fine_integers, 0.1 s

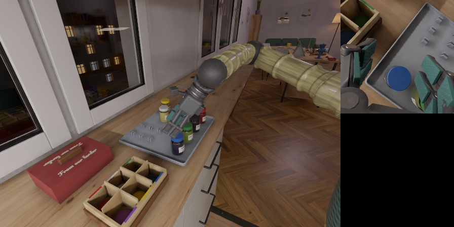R 660 -144 1047, 56 11 -82, 19 -98 0, 74. Base. Camera 487 338 1363, 31 -83 -46, -94 -32 -4
66041,-14356,104662,-29358,-2845,-9121,7421,0,0,0

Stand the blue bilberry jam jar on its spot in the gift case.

65696,-16090,103831,-29279,-3197,-9024,7423,10,0,-2
